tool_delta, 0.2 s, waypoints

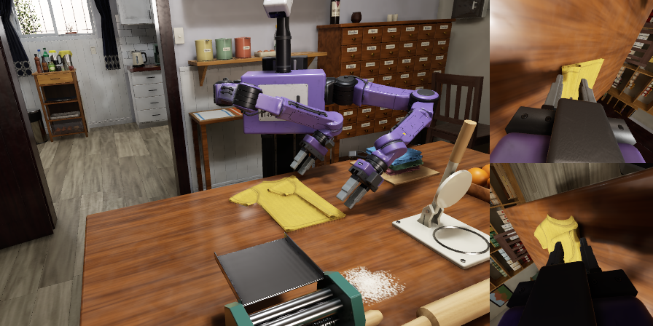R 176 482 1188, -64 73 -25, 68 68 26, 34. L 280 484 922, -68 69 -27, -64 -73 -24, 33. Base. Camera 531, -2 35 93, 100 5 0

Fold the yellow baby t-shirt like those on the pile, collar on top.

R494477484482500500500 L499522488517502502500 B500500500
